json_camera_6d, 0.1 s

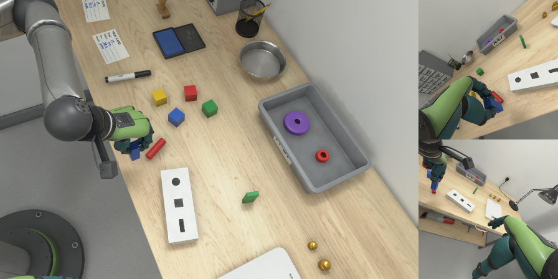R -267 241 500, -10 45 89, 98 -12 16, 96, tips 15 -12 123, 24 105 124, 6 106 125, -10 40 66, -21 39 60. L -169 16 737, -17 42 89, -83 43 -37, 15, tips 15 -30 124, 24 -59 126, 6 -61 125, -10 -41 56, -22 -41 52. Camera 814, 10 -45 -89
{"right": {"position": [-0.267, 0.241, 0.500], "rotation": [-0.178, -0.886, 0.428, 0.979, -0.117, 0.165], "gripper": 0.096, "thumb": [0.015, -0.012, 0.123], "index": [0.024, 0.105, 0.124], "middle": [0.006, 0.106, 0.125], "ring": [-0.010, 0.040, 0.066], "little": [-0.021, 0.039, 0.060]}, "left": {"position": [-0.169, 0.016, 0.737], "rotation": [0.537, 0.798, -0.274, -0.825, 0.430, -0.366], "gripper": 0.015, "thumb": [0.015, -0.030, 0.124], "index": [0.024, -0.059, 0.126], "middle": [0.006, -0.061, 0.125], "ring": [-0.010, -0.041, 0.056], "little": [-0.022, -0.041, 0.052]}}

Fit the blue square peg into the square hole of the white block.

{"right": {"position": [-0.267, 0.241, 0.500], "rotation": [-0.178, -0.886, 0.427, 0.979, -0.118, 0.165], "gripper": 0.096, "thumb": [0.015, -0.012, 0.123], "index": [0.024, 0.105, 0.124], "middle": [0.005, 0.106, 0.125], "ring": [-0.010, 0.040, 0.067], "little": [-0.021, 0.039, 0.060]}, "left": {"position": [-0.133, 0.047, 0.724], "rotation": [0.465, 0.842, -0.273, -0.860, 0.356, -0.364], "gripper": 0.001, "thumb": [0.017, -0.051, 0.118], "index": [0.022, -0.048, 0.122], "middle": [0.006, -0.052, 0.122], "ring": [-0.010, -0.043, 0.056], "little": [-0.021, -0.042, 0.051]}}
